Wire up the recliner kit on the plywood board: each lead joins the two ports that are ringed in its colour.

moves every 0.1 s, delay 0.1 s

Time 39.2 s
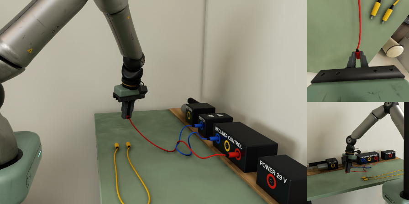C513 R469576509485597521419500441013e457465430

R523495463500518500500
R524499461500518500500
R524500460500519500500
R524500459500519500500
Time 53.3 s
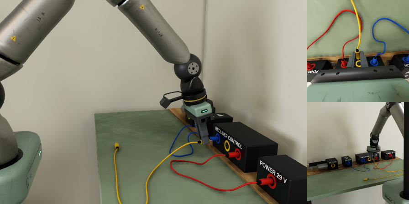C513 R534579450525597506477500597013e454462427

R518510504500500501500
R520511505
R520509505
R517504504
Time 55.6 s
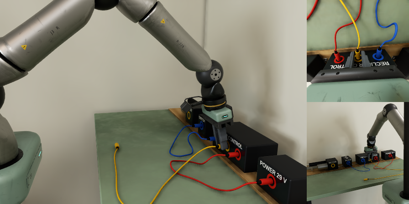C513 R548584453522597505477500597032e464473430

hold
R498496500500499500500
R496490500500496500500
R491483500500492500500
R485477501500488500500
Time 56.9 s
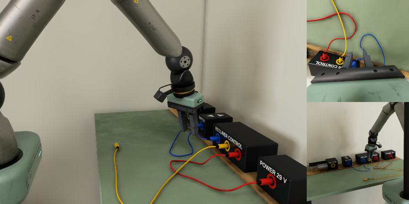C513 R521574460517597516431500573032e450458420

R464503512500483500500
R464503512501483500500
R464504512501482501500
R463504511500482501500
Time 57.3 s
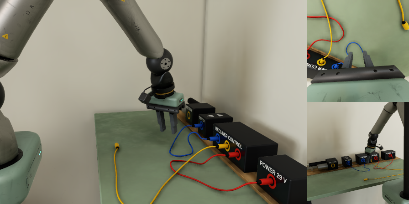C513 R505576465513597521414500552032e445454417

R463503512500482500500
R463503512501482500500
R464503511501482500500
R464503511500482500500
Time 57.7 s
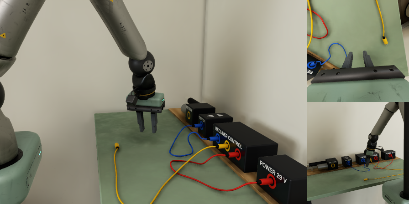C513 R489577470507597524404500526032e442452415

R463503512500482500500
R464503512501483501500
R467505510501483501500
R471508508500483500500
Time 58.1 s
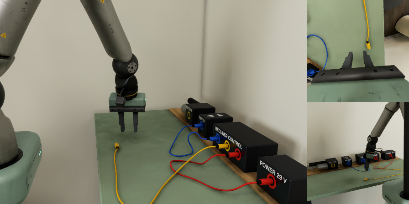C513 R473578475500597525400500499032e440450415

R479510506500486500500
R489510503500491501500
R497507501500495500500
R500503501500498500500
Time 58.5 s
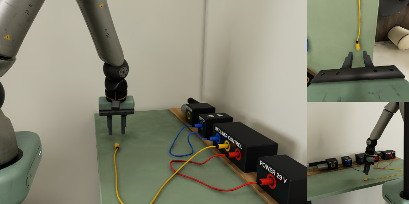C513 R463582478494597525402500479032e442452416

hold
hold
hold
hold
R500507500
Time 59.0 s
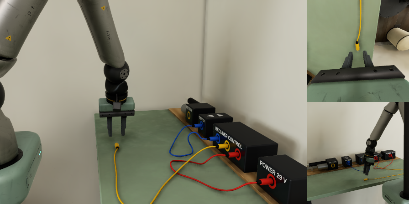C513 R463583478494597525403500477032e443453416

R500515500
R500521500
R500523500
R500518500
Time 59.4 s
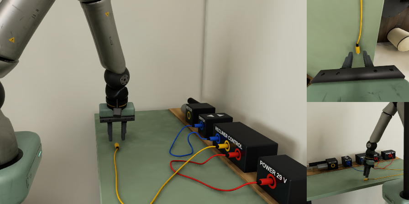C513 R463589478494597525403500477032e447455419

R500511500
hold
R500501500
hold
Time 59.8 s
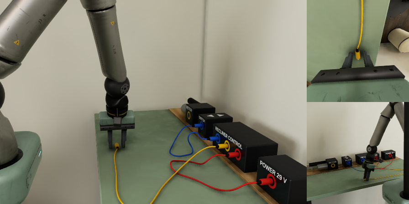C513 R463594478494597525403499477032e451459422

R500500500500500500468
hold
hold
hold
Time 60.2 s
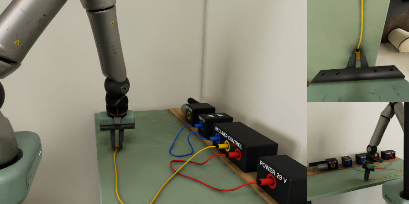C513 R463594478494597525403500477013e451459422

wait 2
R500493500500502500500
R501483500500505500500
R502470501500509500500
R503461504500512500500
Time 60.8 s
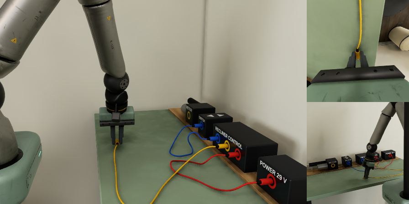C513 R464589478495597525402500482013e448456421

R508464510500515500500
R513474517500517500500
R518486523500518500500
R521495526500519500500
